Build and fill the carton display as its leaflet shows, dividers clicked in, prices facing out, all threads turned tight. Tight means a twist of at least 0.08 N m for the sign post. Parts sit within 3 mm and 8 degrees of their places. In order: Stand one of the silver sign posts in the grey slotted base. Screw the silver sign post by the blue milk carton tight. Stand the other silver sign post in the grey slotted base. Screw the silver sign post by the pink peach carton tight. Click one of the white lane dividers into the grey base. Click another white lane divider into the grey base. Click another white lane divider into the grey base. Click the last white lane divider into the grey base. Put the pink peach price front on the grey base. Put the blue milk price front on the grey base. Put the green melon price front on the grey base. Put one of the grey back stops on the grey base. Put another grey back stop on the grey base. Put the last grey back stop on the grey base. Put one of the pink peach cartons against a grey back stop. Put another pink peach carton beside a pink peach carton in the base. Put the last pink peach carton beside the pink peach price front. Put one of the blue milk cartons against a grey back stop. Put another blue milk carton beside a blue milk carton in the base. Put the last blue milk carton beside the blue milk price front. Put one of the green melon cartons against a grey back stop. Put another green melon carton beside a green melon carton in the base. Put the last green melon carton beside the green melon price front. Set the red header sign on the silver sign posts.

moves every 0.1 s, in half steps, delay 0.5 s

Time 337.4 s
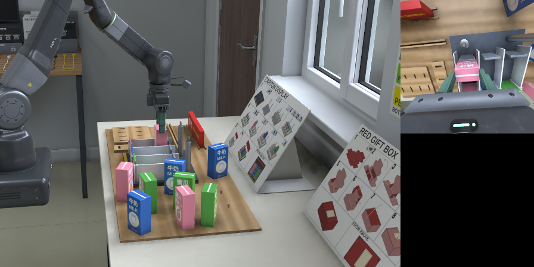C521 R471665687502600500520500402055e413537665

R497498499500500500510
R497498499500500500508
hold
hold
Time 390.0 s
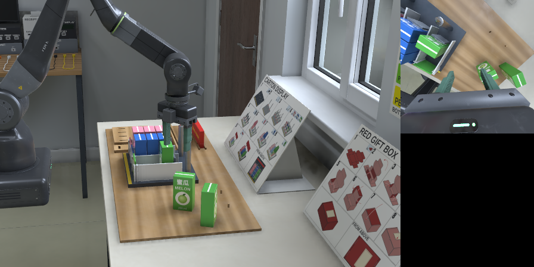C521 R489654619500600500587500450063e421535632

R500506496
hold
hold
R497516504500498500500
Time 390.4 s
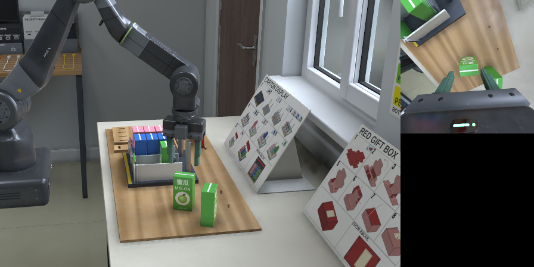C521 R494661605500600500598500480063e428540625

R497534502
R497540502
R498532501
R497518502
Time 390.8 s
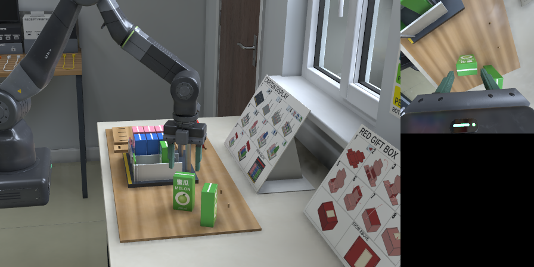C521 R494661604500600500598500480063e429540625

hold
hold
hold
R498498501500500500482
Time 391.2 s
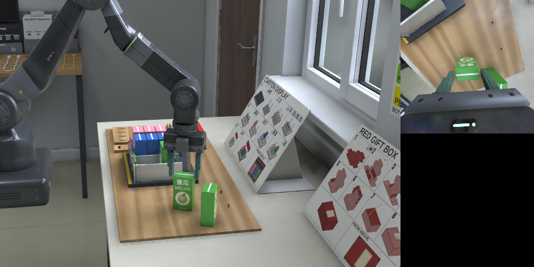C521 R494669604500600500598500481063e433543625

hold
hold
hold
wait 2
R497482499
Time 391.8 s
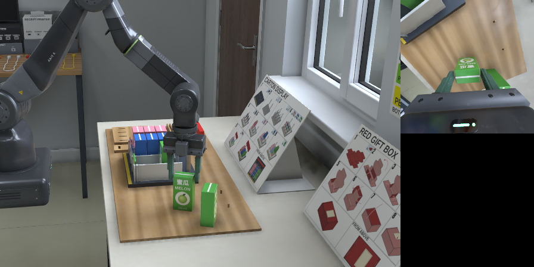C521 R494670604500600500598500481063e434544625

R498460501500504500500
R497430504501518497500
R494406510500536500500
R484392525500552500500
R476396543500562500500
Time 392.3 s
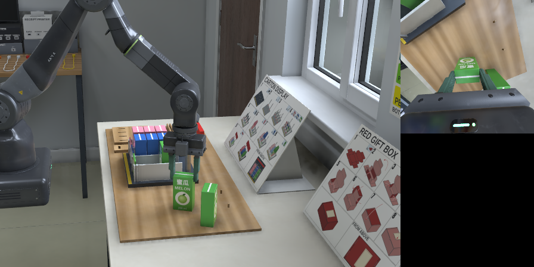C521 R494669604499600500598501481055e433543625

R462414567500564500500
R452438586500566500500
R445464602500568500500
R441482611501568502500
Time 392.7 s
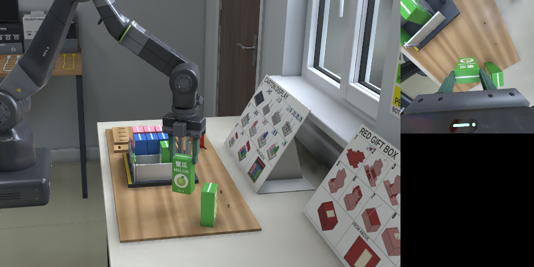C521 R493654606500600500593500463055e426538626

R440494614503568501500
R442498608502562499500
R450498587500540500500
R464498562
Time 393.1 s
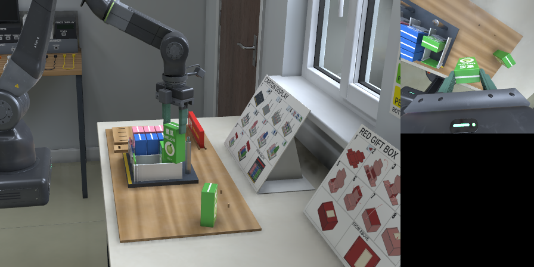C521 R483637624501600499559499419055e406527633

R482498533
hold
hold
R499500498
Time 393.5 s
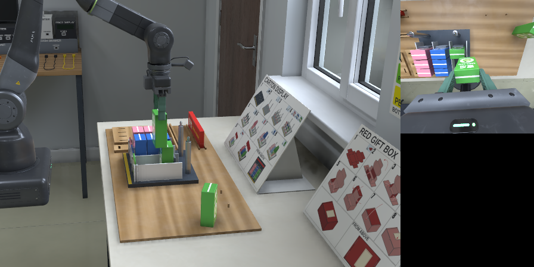C521 R473636644501600499523499403055e398524639

hold
hold
hold
hold
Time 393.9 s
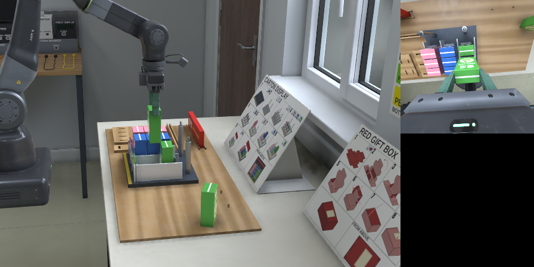C521 R469636650500600500520500402055e395523641

hold
R496524497
R496550497
R499568498
R500576500
R498578501
R497576499
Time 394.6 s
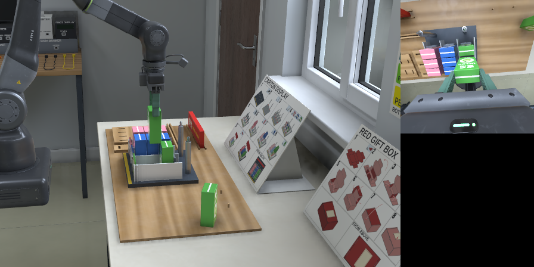C521 R469638650500600500520500402055e396524641

R497564499
R497550499
R497526499
hold
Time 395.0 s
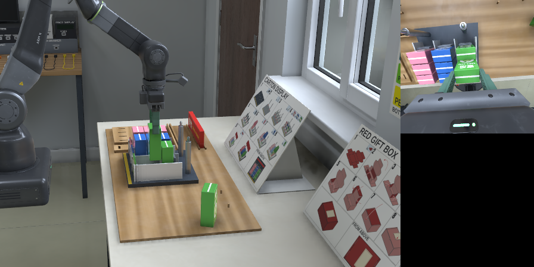C521 R469655650500600500520500402055e407528645

R499500498
R499500498500500500500
hold
R497498499
